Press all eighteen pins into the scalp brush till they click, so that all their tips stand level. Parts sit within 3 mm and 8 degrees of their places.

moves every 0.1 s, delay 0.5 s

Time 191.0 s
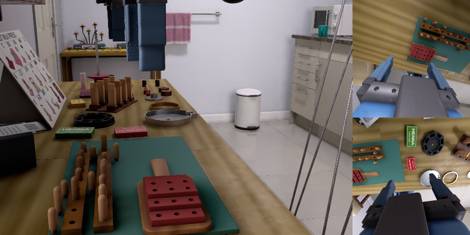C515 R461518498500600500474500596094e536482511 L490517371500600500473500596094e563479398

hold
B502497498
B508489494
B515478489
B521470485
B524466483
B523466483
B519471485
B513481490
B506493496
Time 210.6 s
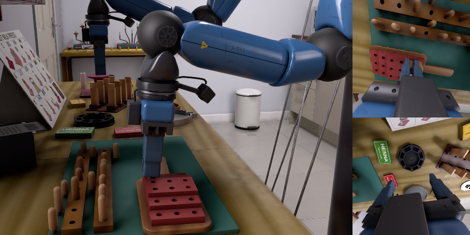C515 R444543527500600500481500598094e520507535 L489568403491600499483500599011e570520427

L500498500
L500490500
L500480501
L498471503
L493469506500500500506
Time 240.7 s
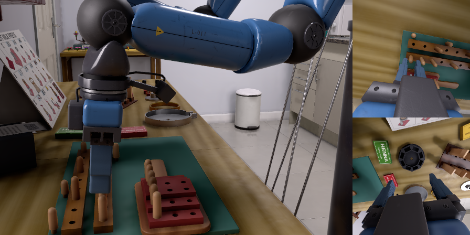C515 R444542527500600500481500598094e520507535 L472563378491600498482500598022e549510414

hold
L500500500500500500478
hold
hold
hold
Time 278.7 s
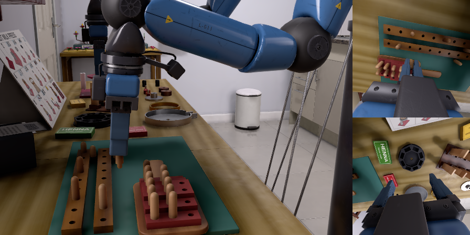C515 R444543527500600500481500598094e520507535 L480556402491600498484500599011e561517426

L501500501
hold
hold
L500514500
L500526499
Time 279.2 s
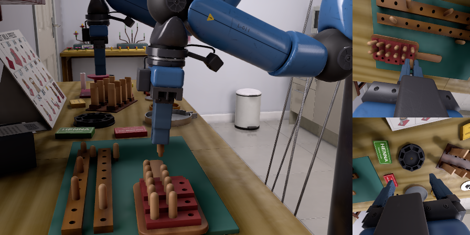C515 R444542527500600500481500598094e520507535 L493556409491600499484500599011e572520429

L500525499
L500518500
L500513500
L500511500
L500511500
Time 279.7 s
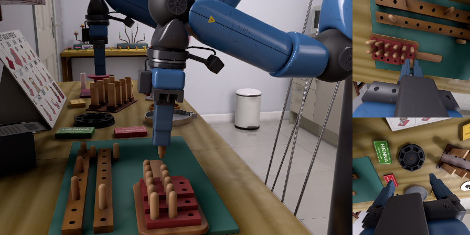C515 R444543527500600500481500598094e520507535 L493562409492600499484500599011e574521430

L501514500
L501512500
L501509500
L500503500
L500498500
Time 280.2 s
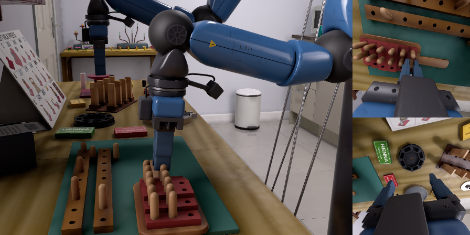C515 R444542527500600500481500598094e520507535 L493569409491600499484500599011e575521430

L500496500
hold
hold
hold
hold
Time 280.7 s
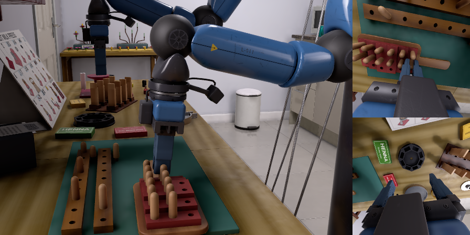C515 R444543527500600500481500598094e520508535 L493570409491600498484500599011e575521430

hold
L500502500
L500504500500500500510
L501502500500500500505
hold
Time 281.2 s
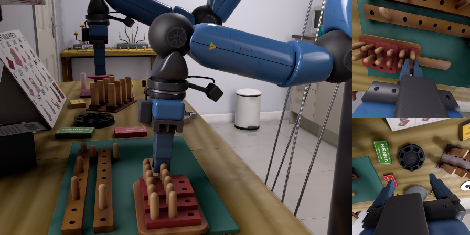C515 R444542527500600500481500598094e520507535 L493569409491600499484500599011e575521430

hold
hold
hold
L500498500
L500489500
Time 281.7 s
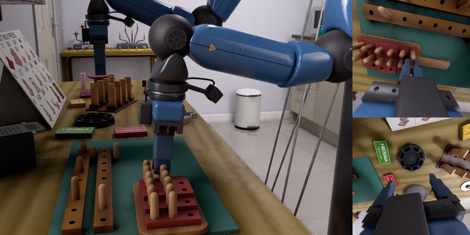C515 R444542527500600500481500598094e520507535 L493570409491600499484500599012e575521430

L499479499
L492474497
L483474494500500500506
L472483489
L463494484
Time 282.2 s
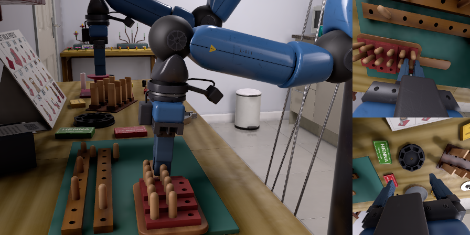C515 R444543527500600500481500598094e520507535 L493569409492600499484500599016e575521430

L459501483
L459504483
L460506483
L463508484
L471509488
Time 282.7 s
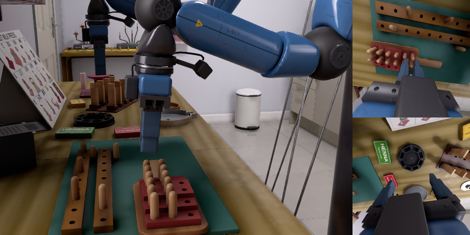C515 R444542527500600500481500598094e520507535 L484558405491600499484500599016e561517426

L479508492
L489504496
hold
hold
hold
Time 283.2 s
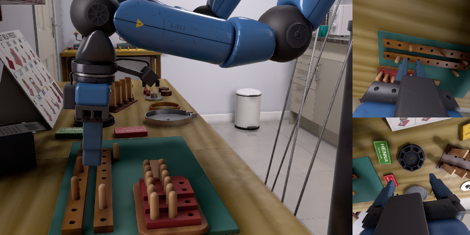C515 R444543527500600500481500598094e520507535 L462561396492600499484500599022e542507419

L501512500
L501522501
L501520501
L501512500
L501505500
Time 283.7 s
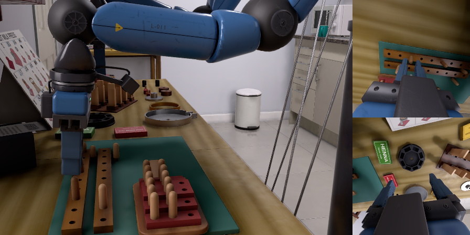C515 R444543527500600500481500598094e520507535 L458563394492600499484500599022e539505418

hold
hold
L500499500500500500478
hold
hold
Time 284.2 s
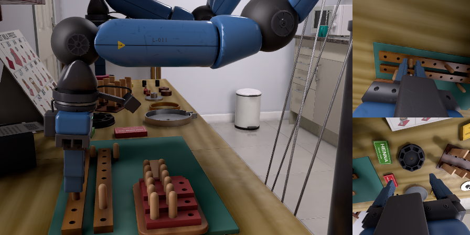C515 R444543527500600500481500598094e520507535 L458571394492600499484500599022e539505418

L500500500
hold
hold
L500494500
L501483500
L509475503
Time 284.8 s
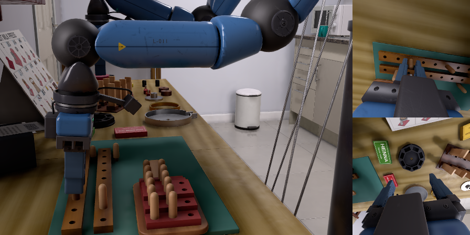C515 R444543527500600500481500598094e520507535 L458571395492600499484500599012e539505418

L522472508
L533476513
L541482515
L545488516
L546493517
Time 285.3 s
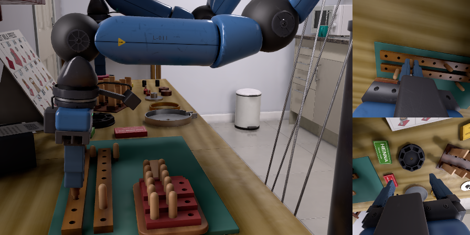C515 R444543527500600500481500598094e520507535 L459566395491600499484500599011e541507419

L545496517
L544499516
L539501514
L531503511
L519503507
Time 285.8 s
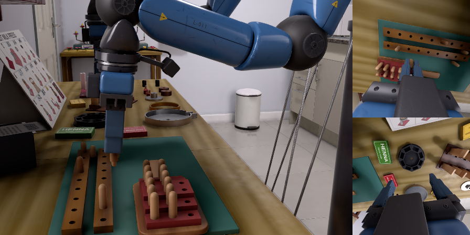C515 R444543527500600500481500598094e520507535 L479556402491600498484500599011e561517425

L508502503
hold
hold
hold
L500513501
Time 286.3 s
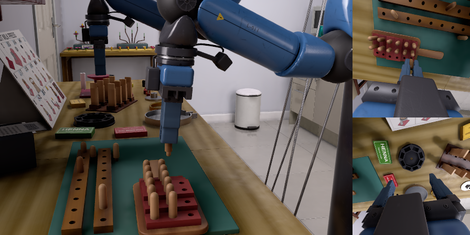C515 R444542527500600500481500598094e520507535 L499556410491600499484500599011e578521431

L501525501
L501525500
L500518500
L500514500
L500511500
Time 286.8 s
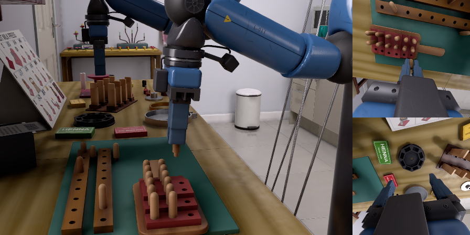C515 R444543527500600500481500598094e520507535 L500558410492600499484500599011e579521431

L501512500
L501515500
L501514500
L500509500
L500503500
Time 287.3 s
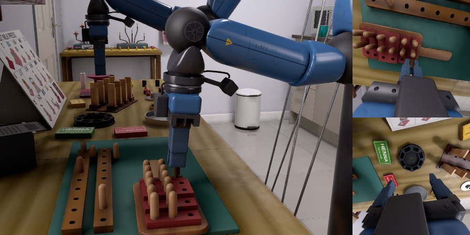C515 R444543527500600500481500598094e520507535 L500568410492600499484500599011e581522431

L500497500
L500496500
hold
hold
hold
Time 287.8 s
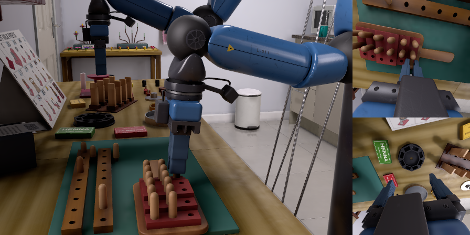C515 R445542527500600500481500598094e520507535 L500570410491600498484500599011e581522432

hold
hold
L500501500
L500503500500500500510
L500502500500500500505
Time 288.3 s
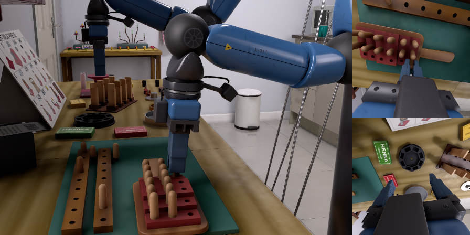C515 R444542527500600500481500598094e520507535 L500569410492600499484500599011e581522431

hold
hold
hold
hold
L501499500
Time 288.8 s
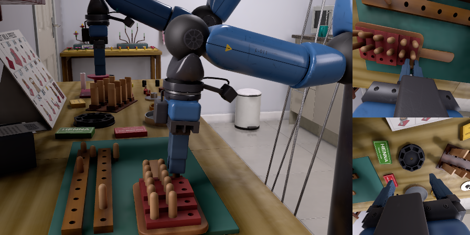C515 R444542527500600500481500598094e520507535 L500570410492600499484500599020e581522431

L501491500
L500481500
L499472501
L497469504500500500506
L487479514
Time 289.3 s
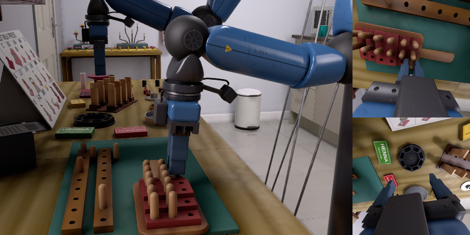C515 R444543527500600500481500598094e520507535 L500569410492600499484500599016e581522431

L477492524
L473500529
L472503529
L473504529
L474505528
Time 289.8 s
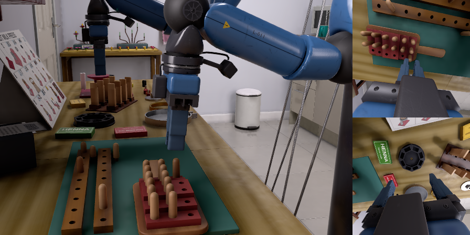C515 R444542527500600500481500598094e520507535 L497557413491600499484500599016e577521431

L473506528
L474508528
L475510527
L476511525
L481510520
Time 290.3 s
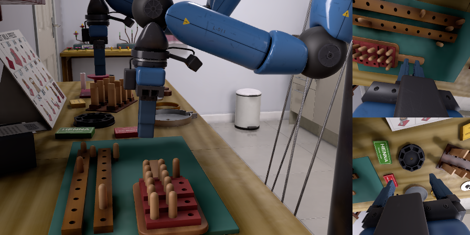C515 R444543527500600500481500598094e520507535 L482559429492600498484500599022e564518433

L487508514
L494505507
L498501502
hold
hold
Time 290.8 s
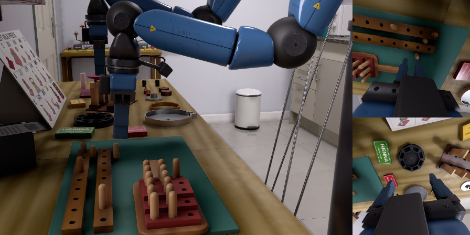C515 R444543527500600500481500598094e520507535 L468564443492600498484500599022e553514437

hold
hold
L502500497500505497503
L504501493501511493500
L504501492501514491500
